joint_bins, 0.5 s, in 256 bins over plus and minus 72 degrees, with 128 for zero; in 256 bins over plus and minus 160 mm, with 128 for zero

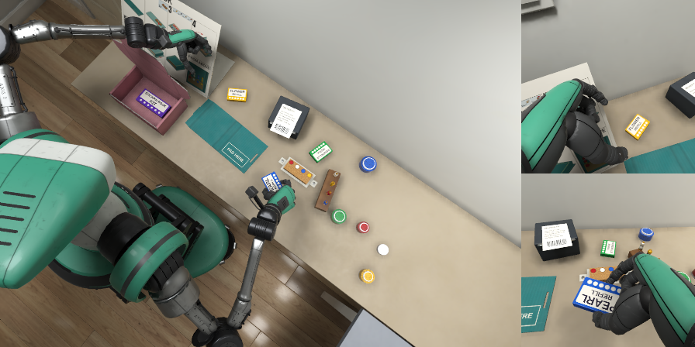R joints -27 52 34 138 -127 62 -120, 422 -313 126, 23 46 -86, 90 -44 0, 29, tips 15 15 124, 15 75 125, 6 45 63, -10 43 56, -22 42 51. L joints -40 136 44 101 103 -28 60, 594 120 231, 1 -47 -88, -100 -1 -1, 50, tips 15 -2 124, 15 -91 125, 6 -43 74, -10 -40 66, -22 -39 59. Torso joints 232. Base. Camera 237 -394 1162, 18 14 -97, 60 -80 0

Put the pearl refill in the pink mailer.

179 153 68 136 111 135 169 37 128 128 128 128 128 128 128 128 128 128 128 128 128 128 128 128 128 128 128 128 128 128 133 128 128 128 128 128 128 128 128 128 128 128 128 128 128 128 128 128 128 128
